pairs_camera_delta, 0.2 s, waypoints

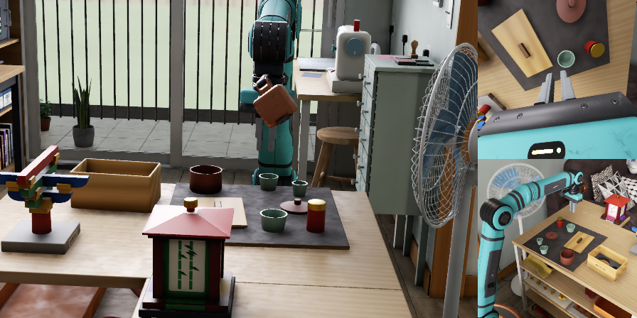R 57 -30 1690, -4 96 27, 99 8 -15, 14. Camera 613, 3 -96 -27

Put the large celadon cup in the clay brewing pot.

position x=+12 y=+37 z=-2 rotation rx=-0.1 ry=+0.0 rz=-0.1
